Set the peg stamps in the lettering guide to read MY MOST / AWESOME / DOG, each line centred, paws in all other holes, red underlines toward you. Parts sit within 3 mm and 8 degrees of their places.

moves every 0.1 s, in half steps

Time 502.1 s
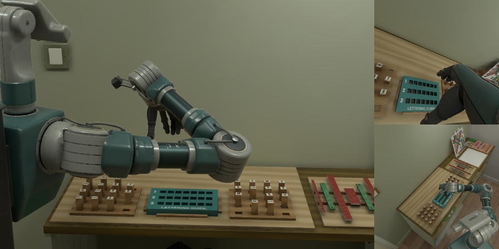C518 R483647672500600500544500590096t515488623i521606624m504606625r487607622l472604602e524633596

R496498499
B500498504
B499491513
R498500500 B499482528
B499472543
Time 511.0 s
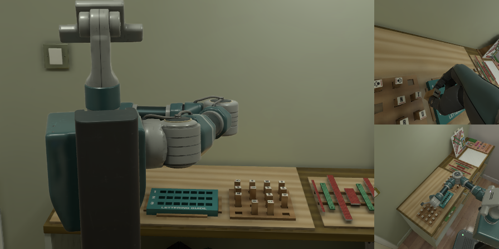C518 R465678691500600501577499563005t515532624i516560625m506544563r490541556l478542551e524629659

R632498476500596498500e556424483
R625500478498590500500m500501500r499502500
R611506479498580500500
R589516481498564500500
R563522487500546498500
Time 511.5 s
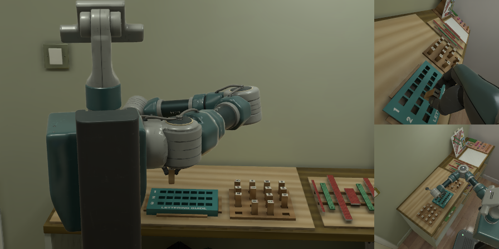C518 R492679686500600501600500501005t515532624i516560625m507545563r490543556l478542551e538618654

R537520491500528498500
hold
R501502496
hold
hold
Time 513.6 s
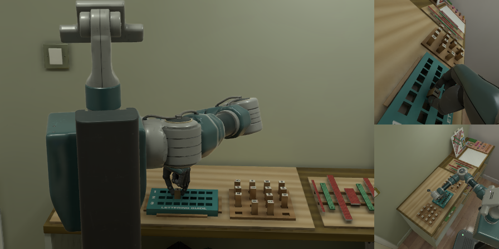C518 R495695686502600499600498493005t517533624i516561626m507545563r490543556l478542551e538626653

R499502498t499500500i500499500e495494503
Rt500499500i500501500e495492503
Rt500499500i500502500
Rt500498500i500502500
Rt500498500i500503500
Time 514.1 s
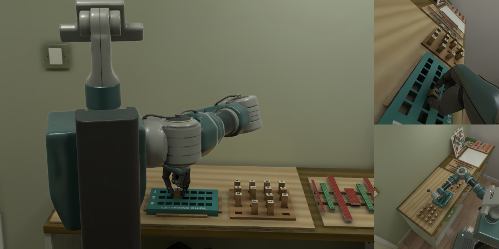C518 R495696686502600499600498493009t516531624i516563626m507545563r490543556l478542551e538625653

Rt500498500
R499486498m500500503r500500503l500499501
R500464498t499499500m500498507r500498506l501498505e500470502
R491448502i499500500m500497506r500499504l500498504
R477444509t499499500m500501504r500498505l501499506
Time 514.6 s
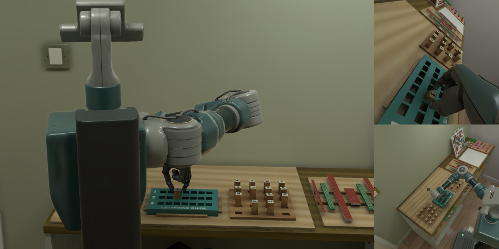C518 R495690686502600499600498493011t515529624i516566626m507543569r490542561l478540554e538621654

R456456518500502500500m500501504
R435470529500504498500r500498503l501500504
R412484537500504498500r500500502
R394492545502504500500m500500502r500500502
R386498551502504500500
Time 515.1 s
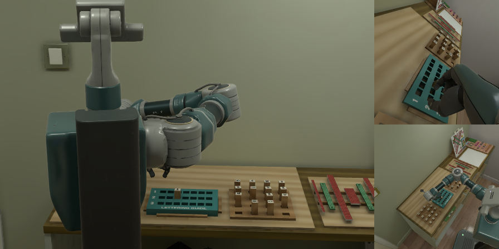C518 R477683694502600499600498490012t515528624i515566626m507544573r490541565l479539559e521619661

R381500552502504500500
R389502548500504500500m499499501
R400508543501504502500
R421516534501504502500
R445526523
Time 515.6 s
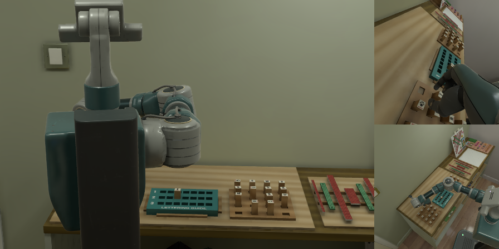C518 R452685706501600499599499487011t515528624i515566626m506543574r490540566l479540559e492622665

R468526512
R486514505
hold
hold
hold
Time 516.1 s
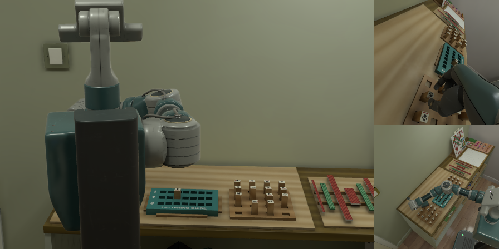C518 R448688708501600499599499486011t515528624i515566626m506543574r490540566l479540559e486624664

hold
R499514498502500500500e496504499
R501530496t500502500i500496500e494502499
R499536496t500505500i501494500e490506498
R499526498i501493500
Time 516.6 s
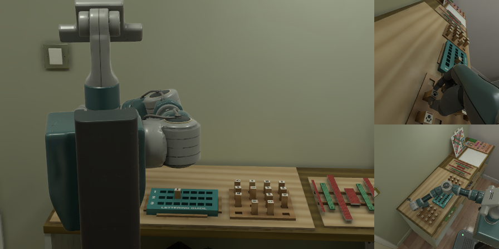C518 R448694708501600500599499486007t515531624i516562626m506543574r490540566l479540559e485624664

R499516498t500504500i501493499
Rt500502499i500495498
Rt501508497i501490496m500500498r500500498l500500498
Rt501514495i502487495m501500497r500500497
Rt501515495l501500497
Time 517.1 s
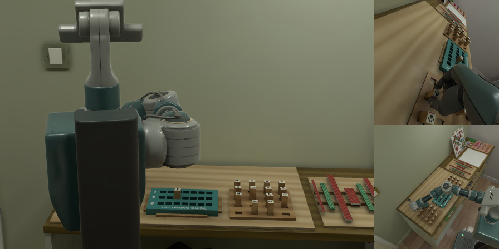C518 R448695708501600500599499486005t515531624i516559625m506543572r490540564l479540558e485626664

R499488498i502487496m500500497r500500497
R499470498t502514496m500500497r500500497l501501498
R500446498500494500500m500500497l500500498e508456502
R507428496500482500500m500500497r500500497l500500498
R520424493500464500500
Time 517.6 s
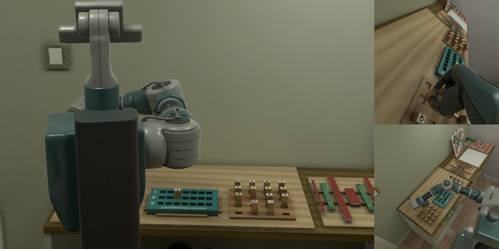C518 R449684708500600500600500494005t515532624i516559626m507544568r490540560l479540554e487618664

R536436489500446500500m500500497r500501497l500501498e566426500
R557460486500430500500e591420492
R577480480500418500500m500500497r500501498l500501498
R595496477498412500500
R601500474498408500500e659482458
